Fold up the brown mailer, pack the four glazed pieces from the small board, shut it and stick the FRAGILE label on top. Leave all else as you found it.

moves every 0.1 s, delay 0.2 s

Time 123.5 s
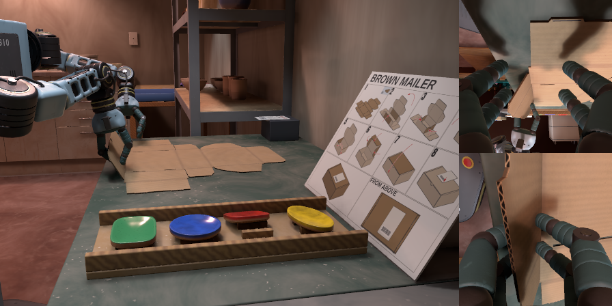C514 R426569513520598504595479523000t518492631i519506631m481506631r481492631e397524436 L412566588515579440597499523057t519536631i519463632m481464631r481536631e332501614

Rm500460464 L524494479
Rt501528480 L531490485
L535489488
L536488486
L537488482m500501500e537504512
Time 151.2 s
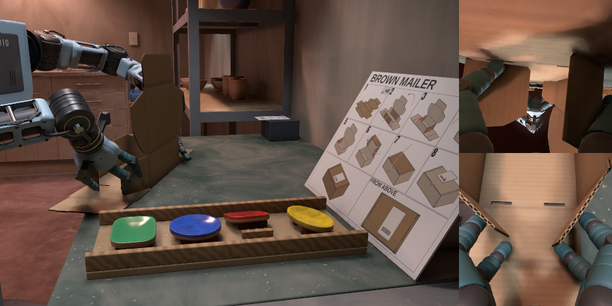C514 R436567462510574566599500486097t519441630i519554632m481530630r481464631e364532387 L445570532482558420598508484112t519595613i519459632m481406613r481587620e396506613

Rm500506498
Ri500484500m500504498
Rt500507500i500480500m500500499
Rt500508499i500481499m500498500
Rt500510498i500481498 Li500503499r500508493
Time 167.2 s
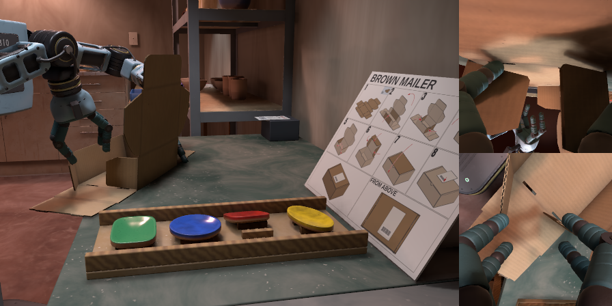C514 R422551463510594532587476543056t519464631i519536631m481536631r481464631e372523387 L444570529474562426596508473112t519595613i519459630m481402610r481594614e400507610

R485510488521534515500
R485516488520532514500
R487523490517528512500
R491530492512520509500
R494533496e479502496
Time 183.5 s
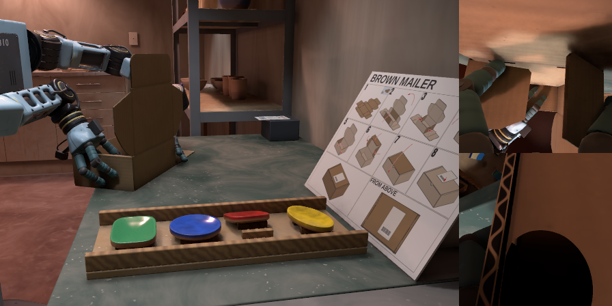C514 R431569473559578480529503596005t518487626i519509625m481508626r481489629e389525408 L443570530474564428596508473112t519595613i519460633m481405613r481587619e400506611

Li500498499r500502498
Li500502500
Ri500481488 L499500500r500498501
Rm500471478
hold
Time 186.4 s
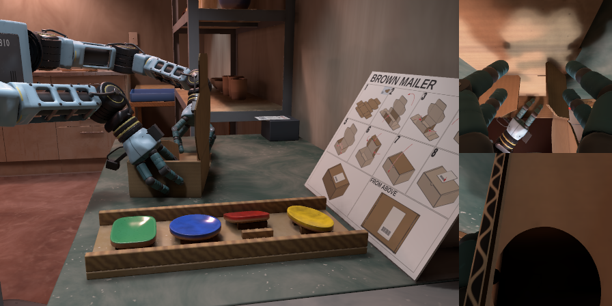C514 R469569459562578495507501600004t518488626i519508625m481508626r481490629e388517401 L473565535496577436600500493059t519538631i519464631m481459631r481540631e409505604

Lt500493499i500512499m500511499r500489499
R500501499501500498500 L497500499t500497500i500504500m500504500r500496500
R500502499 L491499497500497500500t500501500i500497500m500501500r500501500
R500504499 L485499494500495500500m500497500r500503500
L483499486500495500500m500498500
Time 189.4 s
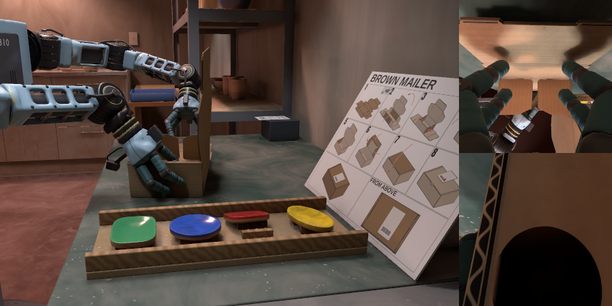C514 R470568458563578502507492599004t518488626i519508625m481508626r481490629e386517399 L467561546500574433600499499055t519536631i519464631m481464631r481536631e399503612

R500501496509500497500 L499512550
R500501496509500498500
hold
hold
hold
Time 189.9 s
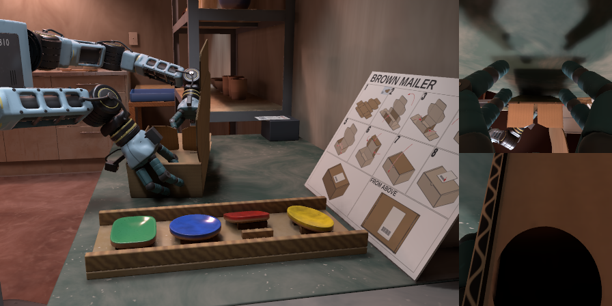C514 R470568457563577511507481598004t518488626i519507625m481508626r481490629e383518396 L467564567499574433600499499055t519536631i519464631m481464631r481536631e394502614

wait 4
Rr500537472
L500499499
hold
hold
hold
L499503495494499500500
L500507490490499500500
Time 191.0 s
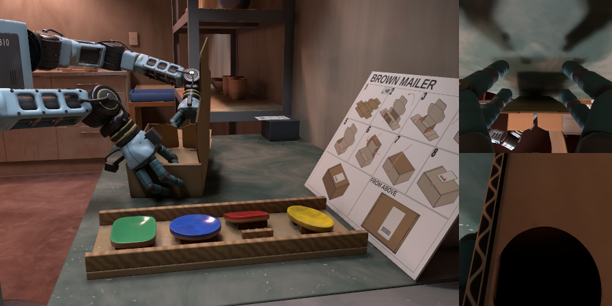C514 R470568457563577512507479598004t518488626i519508625m481508626r481490629e382519395 L467564567499574433600500499055t519536631i519464631m481464631r481536631e394503614

Rm500469476 L499507484490500500500
L499505481493500500500
L499502479
R500501500500500498500 L499498478
R500501501494500498500 L498487478501500500500
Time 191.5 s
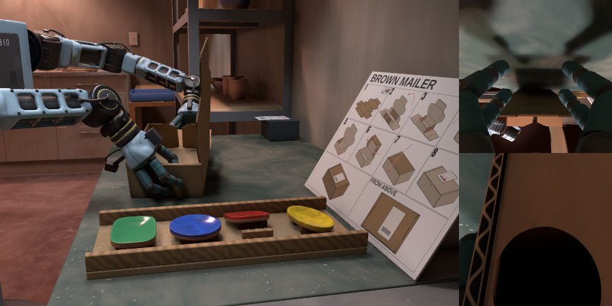C514 R470568457563577512507479598004t518488626i519508625m481508626r481490629e382519395 L467566562500567426600499499055t519536631i519464631m481464631r481536631e395504614

R500502502487500498500 L498473478502500500500
R500502503482500498500 L498462475504500500500
R500502504479500498500 L498457472506500500500
R500503504478500498500 L498458467508500500500
R500503504479500498500 L499460462509500500500
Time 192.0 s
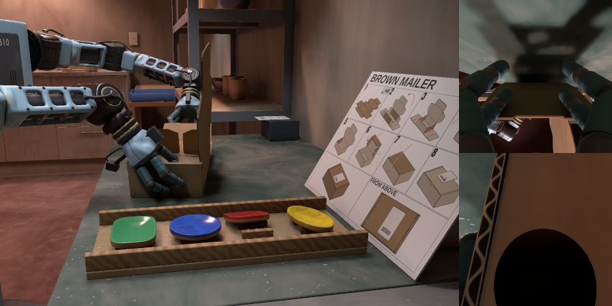C514 R470569458563578502507492599004t518488626i519508625m481508626r481489629e385518398 L467559554499569428600500499055t519536631i519464631m481464631r481536631e395503614

R499502503484499498500m500471477r500539470e511499516 L499464458510500500500m500501500e516491491
Rm500472478r500540469 L499469456511500500500e521490487
Rr500540468 L498476454511500499500e524491484
L498483453512501498500e526491481
L498493456511505494500
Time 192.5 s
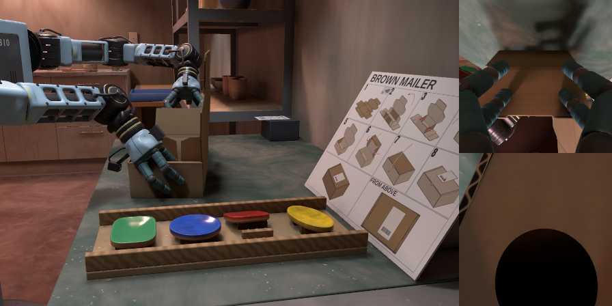C514 R470569459564576486507513599003t518488626i519508624m481506626r481488630e390517405 L467545539499578437600500499055t519536631i519464631m481464631r481536631e399500612

L499502460509510488500r500500501
Ri500482489 L499508469507516482500
L500511477505521477500
Ri500482490 L501511485505524475500r500499500
L503509491505526475500
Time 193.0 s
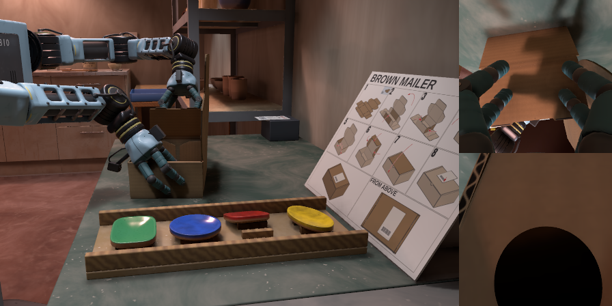C514 R470569459564576485507514599003t518488626i519508624m481507626r481488630e391517405 L467544524504585448598488488055t519536631i519464631m481464631r481536632e408498605

L504507494506526475500
L504506495506526475500r500499499
Ri500483490m500472478 L504505495506526475500
L504505495507526475500
L504504493508526475500
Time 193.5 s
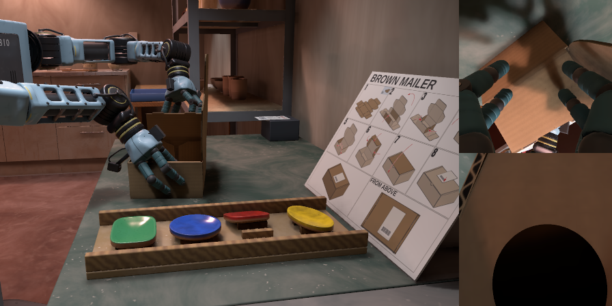C514 R470569459564576485506514599003t518488626i519507624m481507626r481488630e390517405 L469548521516586451579459455055t519536631i519464631m481464631r481536631e408499605

L504503492509525475500
Rr500540468 L504502491510525475500
L504502491510525475500
Ri500483491 L504502491510525475500r500501501
L503504490511523475500
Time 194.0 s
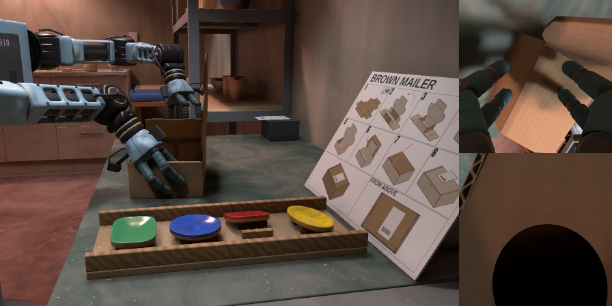C514 R470569458564576485506514599003t518488626i519507624m481507626r481488630e390517405 L471549519528584453542445428055t519536631i519464631m481464631r481535630e408499605

L499510487514518473500e504500497
L495515484515511473500
L494513486511506479500
hold
Rr500540467
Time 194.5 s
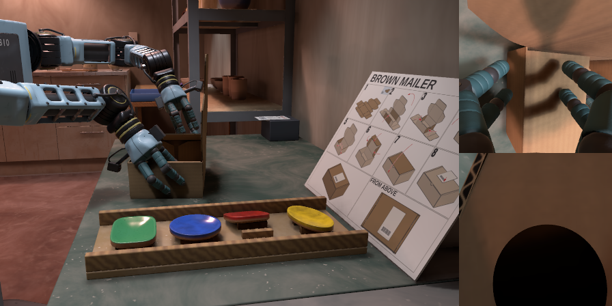C514 R470569458564576485506514599003t518488626i519507624m481507626r481488630e390517405 L472552515544579458504451413055t519536631i519464631m481464631r481537631e409500604

L498501498501500498500
Lr500499500
hold
hold
L493511498504496498500t500495500i500505500m500505500r500495500
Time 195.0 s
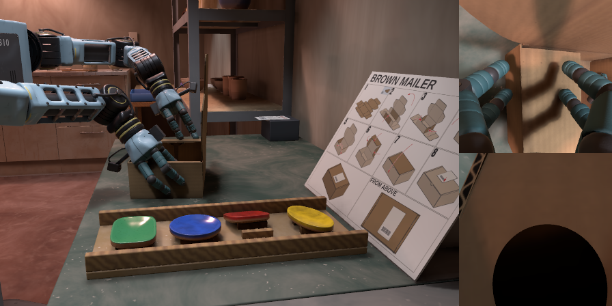C514 R470569458564576485506514599003t518488626i519507624m481507626r481488630e390517405 L471553513550577460499454411055t519536631i519464631m481464631r481536631e410500603

L488521497508493496500
L487527497511492495500t500495500i500505500m500505500
L491526498512494494500t500495500i500505500m500505500r500499500
L495523500513496494500t500495500i500505500m500505500r500501500
Ri500484491 L497519501513497494500t500495500i500505500m500505500
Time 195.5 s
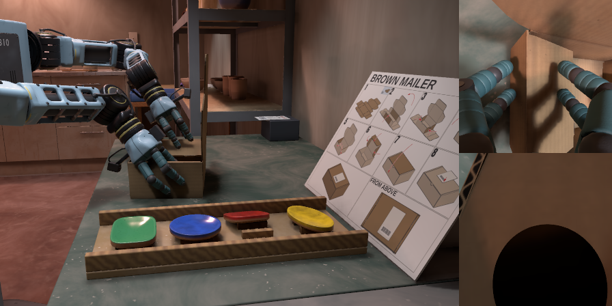C514 R470569458564576485506514599003t518488626i519507624m481507626r481488630e390517405 L469559513554578469503461408046t519531631i519469631m481469631r481534631e412502601

L498513501513498494500t500495500i500505500m500505500
L498508501513498494500t500495500i500505500m500505500r500499500
L498504502514498494500t500501500i500505500m500505500
L498503502514499495500i500505500m500505500
L498502502514499496500i500505500m500505500e512498484
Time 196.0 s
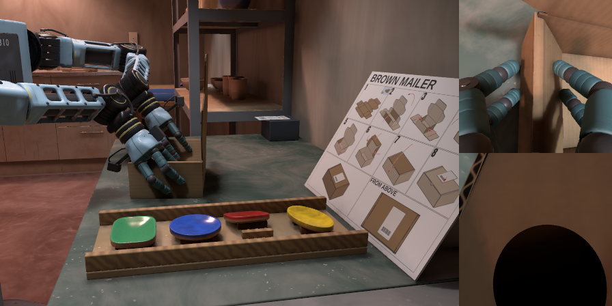C514 R470569458564576485506514599003t518488626i519507624m481507626r481488630e391517405 L468565514562577484504476403033t519525631i519476631m481476631r481537631e417505596

L499501503513500498500i500505500m500505500
Ri500484492 L499500503513500499500i500505500m500505500r500499500
L499500503512500500500i500505500m500505500
L500501502509500500500i500505500m500505500r500499500
Rr500540466 Li500505500m500505500
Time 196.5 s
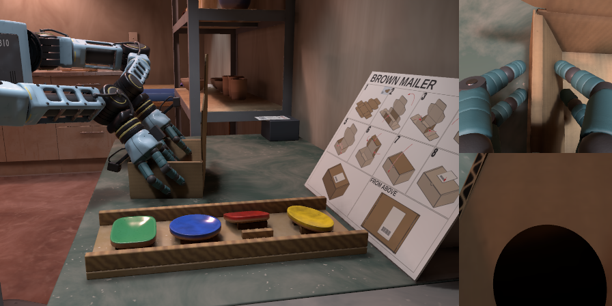C514 R470569458564576485506514599003t518488626i519508624m481507626r481488630e391517405 L468565515565576498504493400028t519527631i519483631m481483631r481538631e421504590

L500501501i500505500m500505500
Li500505500m500505500r500499500
Li500505500m500505500
Rm500472479 Li500505500m500499500
Lt500493498i500509496m500509496r500489499
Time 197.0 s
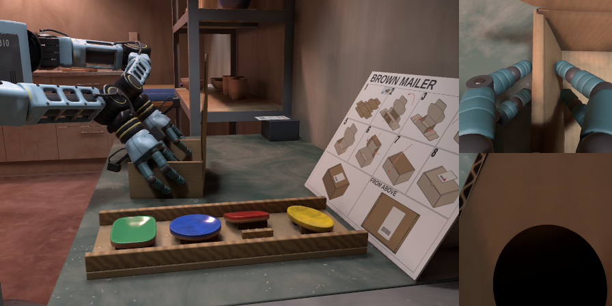C514 R470569458564576485506514599004t518488626i519508624m481507626r481489630e391517405 L468566515565576502504499400022t519527631i519490631m481489631r481538631e422504587

Lt500480493i500525484m500527484r500468492
Lt500469487i500538470m500539470r500453481
Lt500470485i500539466m500539466r500456479
L499499497500500500500t500473487m500538467r500460481
L499498496500500500500t500479490i500533471m500533471r500472485
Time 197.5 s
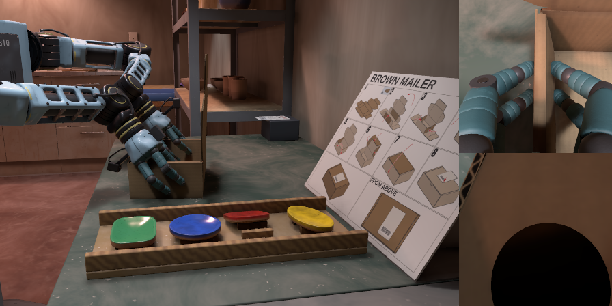C514 R470569458564576485506514599003t518488626i519507624m481507626r481488630e390517405 L468566516565576503504500400008t519519628i519495629m481495629r481523629e422504588

Rt500508497i500488495m500475482r500538470 Lt500481492i500531475m500531475r500475488
Rt500503500i500495499m500481488r500533477 L499499494502500500500t499486495i500525481m500525482r500482492
Rt500499501i500500501m500485491r500529481 L498500492503500500500t499489497i500521486m500521486r500487495
R499502502t500498501i500503502m500488493r500526484 L498502492505500500500t500492498i500518488m500518489r500490496
Rt500497501i500506503m500491495r500524486 L498504493505500500500t500494498i500517490m500516490r500493497
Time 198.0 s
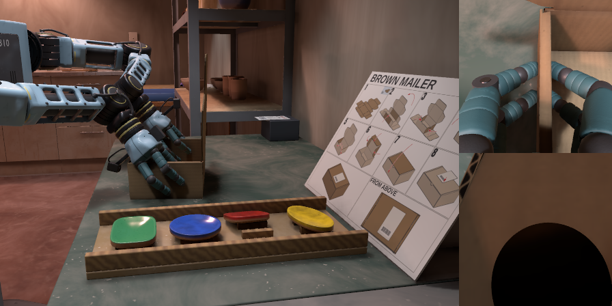C514 R470569458564576485506514599005t518487627i519508625m481507626r481488630e390517405 L468566516564576504505501400003t519517628i519498628m481497628r481517628e423504587

R499503503t500497501i500506502m500493496r500523487 L499506494505501500500t500495499i500515491m500515492r500494498
Rt500497501i500502500m500494497r500521488 L499507495504501501500m500515491r500496499
R499504503t500497501i500501500m500495498r500520489 L499509495t500496499i500515492m500514492r500497500
R500505503t500498500i500501500m500496498r500519490 L499511496i500515492r500498500
Rm500497499 L499512496t500497499i500514492m500513493
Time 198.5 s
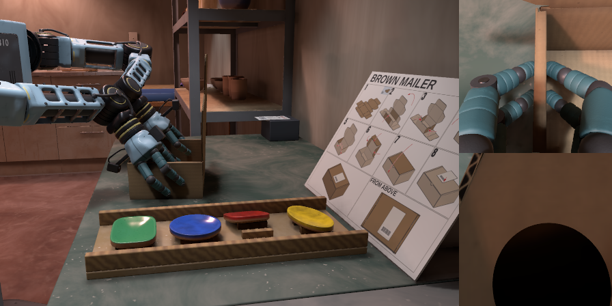C514 R470569458564575485506514599014t518482628i519513627m481508626r481488630e390517405 L468567516565576509505508400004t519516628i519495629m481497628r481518628e425504584

R500506503i500502501r500518491 L499512496m500512493
Rt500499500r500517492 L499512496r500498499
Ri500502500 L499512496i500513493m500512494
Rr500516492
R500506503i500501500r500516493
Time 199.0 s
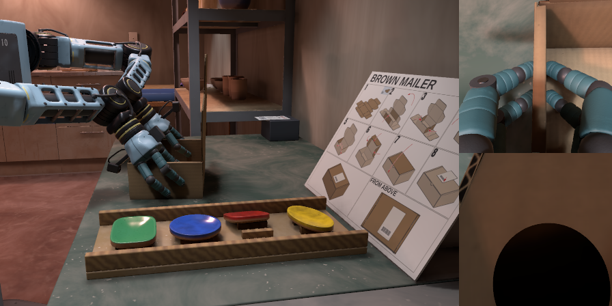C514 R470569458564575485506514599018t518481628i519514628m481508626r481488630e390517405 L468568516564576510505508400005t519516628i519495628m481497628r481518628e425505583

L500511496501500499500m500512494
Lr500499500
L500510496
hold
Rt500499500r500516493 L500509496t500498499i500510495m500509495
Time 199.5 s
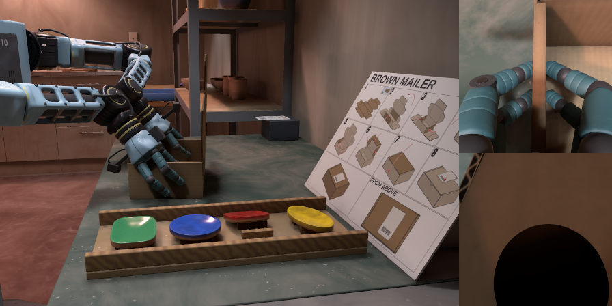C514 R470569458564576485506514599019t518480628i519516628m481508626r481488630e390517405 L467568516563577510505508400005t519516628i519495628m481496628r481518628e425505583

R499504503t500497501i500503501m500502501r500509496 L499506497t500499500i500503499m500503499r500499500
R499502502t500494502i500508503m500512504r500495500 L499503498500500499500t500501500i500499500m500499500r500501500
R499500502t500493502i500512503m500519505r500486501e501496500 L499500499t500503500i500497500m500497500r500503500
R499498501t500495502i500512503m500517504r500485501 L499497500500499498500t500506500i500496499m500496499r500506500
R500496500503497499500i500514503r500488501 L499496500498499497500t500511502i500480501m500479501r500510502
R500494499507494499500i500513503r500494501 L500495499496499497500t500508503i500480502m500479502r500507502
R501492498511492499500i500512502r500498500 L500494498494500497500i500485502m500484502r500504502
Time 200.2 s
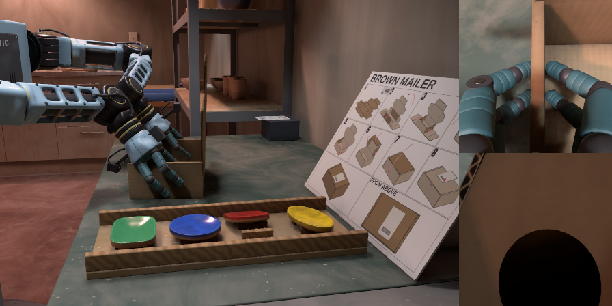C514 R470569458563576486506514599030t518473630i519520629m481523630r481477631e390516404 L467568515562578509504507400012t519519628i519491629m481493629r481521628e424505584

R500490497512492499500i500506501 L500493498494500497500
R500492497509494499500i500499500 L500494498t499501500
R500495499506496500500i500496499
Lm500499500
R500499499501499500500
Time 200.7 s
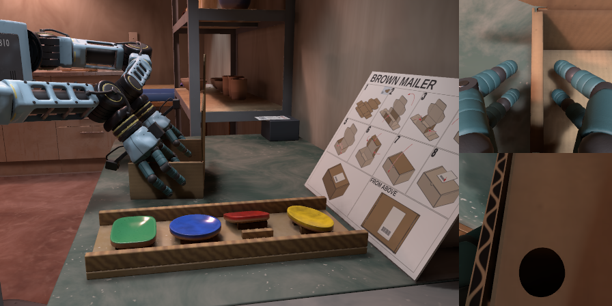C514 R470566457565576500497503600044t518472631i519532632m481528631r481472631e387515399 L467566515564577504505501400038t519527631i519473631m481473631r481528631e423504586

Ri500498500
R499499500
hold
hold
R499500500 L499500501
hold
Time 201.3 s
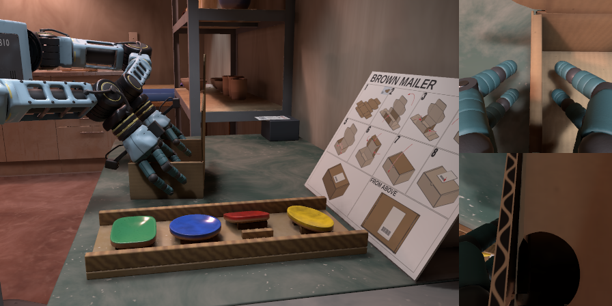C514 R471566458564576503495500600039t518472631i519528631m481528631r481472631e386515398 L468566515564576503505500400039t518528631i519473631m481472631r481528631e423504586

L498501501
hold
L499500500
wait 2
R494486500 L494486500
R489472499 L489472500
R484460499500500501500 L484460500499500501500e498481506
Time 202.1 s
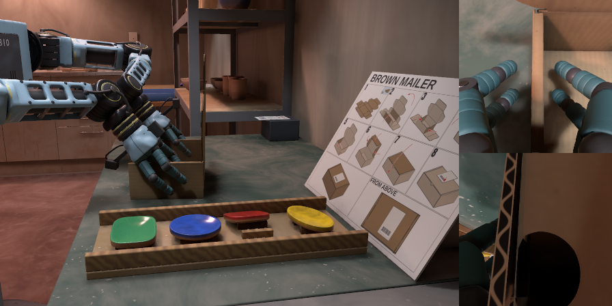C514 R471566458564576503495500600039t518472631i519528631m481528631r481472631e386515398 L468566515564576503505500400039t518528631i519473631m481472631r481528631e423504586

R482455497501501503500 L482455501498500503500
R482455492504502510500 L481455506495498509500
R484457486508503517500 L482457512491497516500
R485462481511504523500 L483462517488496522500
R487467479513504526500 L485467520485496525500
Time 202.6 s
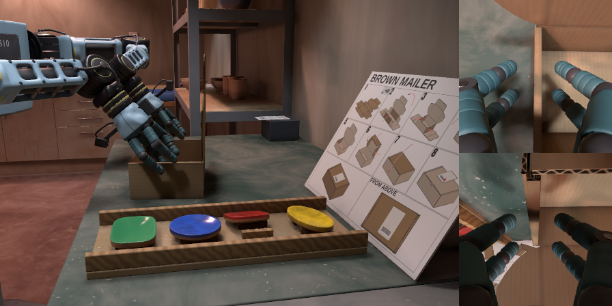C514 R465553457562578503496499600039t518472631i519528631m481528631r481472631e385510394 L463553515562578502505498400039t518528631i519473631m481472631r481528631e421498590

R488470479513504528500 L486471521484496526500
R489474480513504527500e504485503 L488474520484496525500
R492480486510503520500 L491481514488497519500
L495488508
R497495496
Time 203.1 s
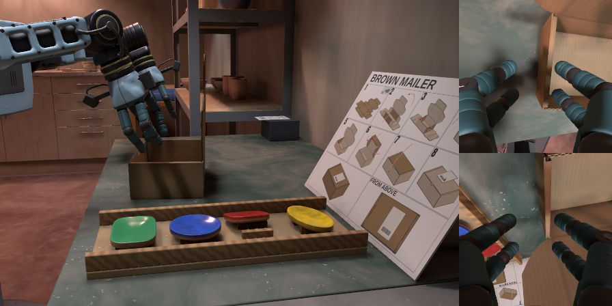C514 R460540449534593514504484599039t518472631i519528631m481528631r481472631e384503392 L456541522536593489513483402039t518528631i519473631m481472631r481528631e412495601

R498498498501500502500
hold
hold
R481502484501511502500t500494500i500506500m500506500r500494500
R464504468501522504500t500482500i500518500m500518500r500482500
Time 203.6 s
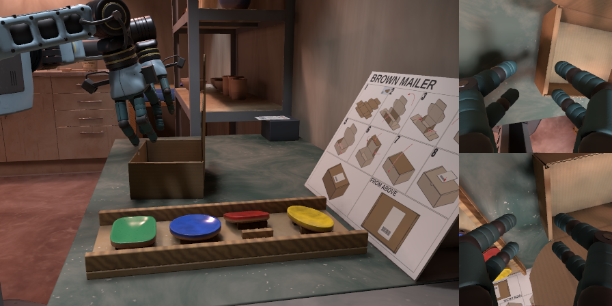C514 R459538447525595518508479598039t518472631i519528631m481528631r481472631e384501393 L455538524527595484517479404039t518528631i519473631m481472631r481528631e410494603

R449506454502531505500t500478500i500522500m500522500r500478500
R442506449502535506500r500483500
R440507447503537507500
R440507447503537507500
R440507447503537507500e436495472
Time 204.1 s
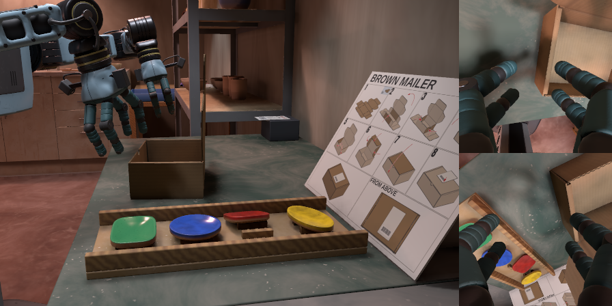C514 R447539436525596513534478592079t518452631i519547631m481547631r481453631e373503383 L455538524527595484517479404039t518528631i519473631m481472631r481528631e410494603

R439508447502537508500
R439507447502537508500
R439507448502538508500
R439507448502538508500
R440507448503538507500
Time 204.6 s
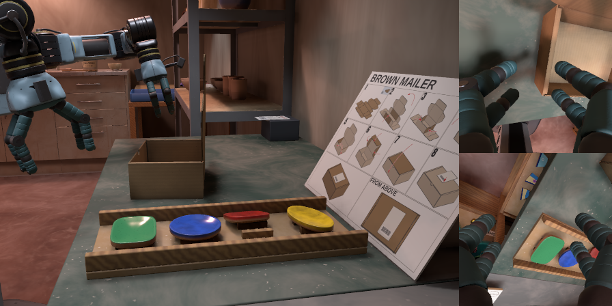C514 R424542415522597506575480563085t518449631i519550631m481550631r481450631e348501372 L455538524527595484517479404039t518528631i519473631m481472631r481528631e410494603

R440507447503537507500
R440507447503537507500
R439507447502537508500
R440507447502538508500e442490518
R440507447502538508500
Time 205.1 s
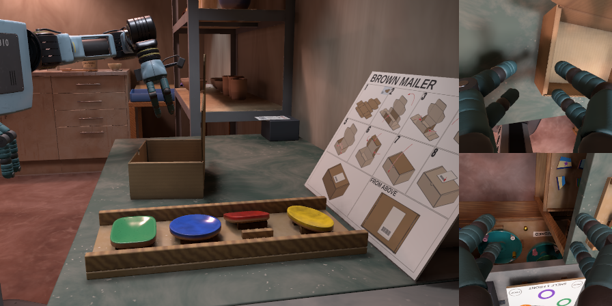C514 R401545394515599501597486519085t518449631i519550631m481550631r481450631e321497371 L455538524527595484517479404039t518528631i519473631m481472631r481528631e410494603

R440507447502538507500
R440507447502537507500
R442506449502535507500
R457504463501526505500
R474502479
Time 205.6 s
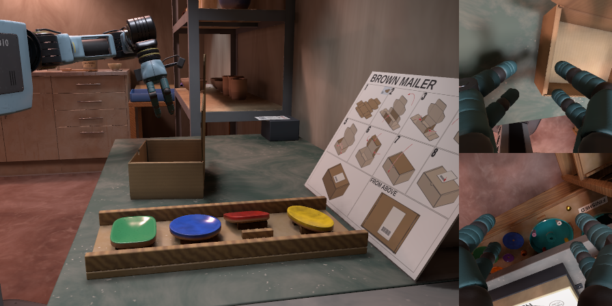C514 R379548373505600499595495469085t518449631i519550631m481550631r481450631e300493379 L455538524527595484517479404039t518528631i519473631m481472631r481528631e410494603

R488501491500507502500
hold
hold
hold
hold
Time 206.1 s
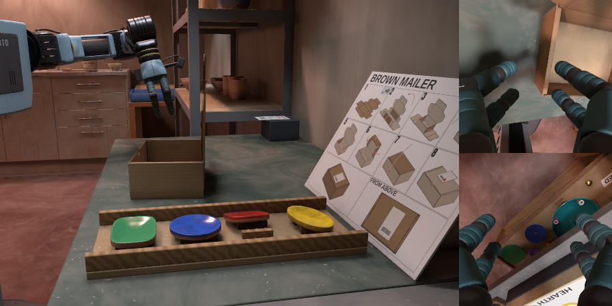C514 R368549364500600500586500448085t518449631i519550631m481550631r481450631e294491383 L455538524527595484517479404039t518528631i519473631m481472631r481528631e410494603

hold
R499499501
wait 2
B500499502
R500499501 B500497508
B499494518
B499490528
B499486537
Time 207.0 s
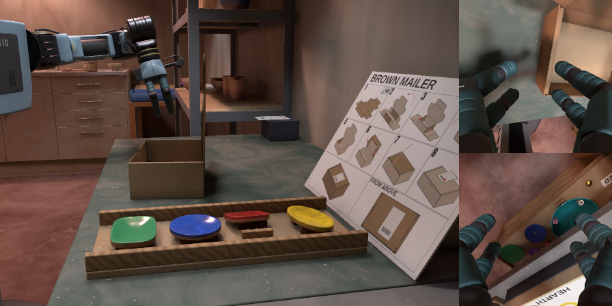C514 R370549364500600500586500449085t518449631i519550631m481550631r481450631e295491382 L454538525527595484518479404039t518528631i519473631m481472631r481528631e409494603

B499483545
R499500500 B498480553
B498478560
B499475567
B499473573
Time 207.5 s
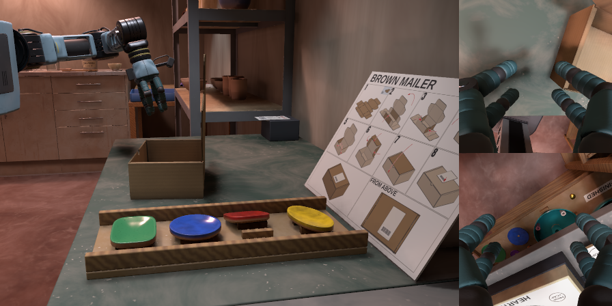C514 R388549363500600500593500464085t518449631i519550631m481550631r481450631e310491371 L446538536529595489533479408039t518528631i519473631m481472631r481528631e391494606

B499472577
B499471580
B499470582
B499469583
B499469583
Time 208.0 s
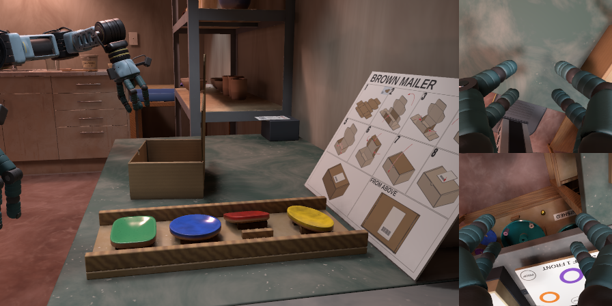C514 R420549370500600500600500491085t518449631i519550631m481550631r481450631e342491356 L429538552531595497557479421039t518528631i519473631m481472631r481528631e358494604

B499469583
B499471581
R499499500 B499472577
B499474572
B499475566
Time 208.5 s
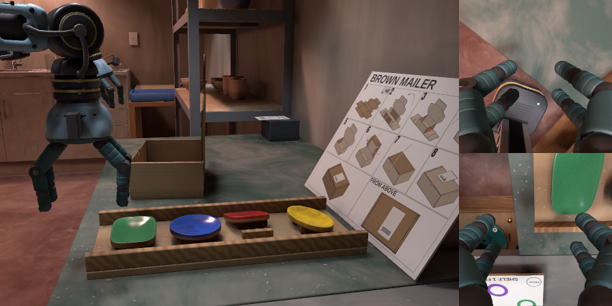C514 R452549387500600500598500521085t518449631i519550631m481550631r481450631e381491350 L405538563531595507578479442039t518528631i519473631m481472631r481528631e322494592

B499478560
B498480553
B498484545
B499487536
B500490527
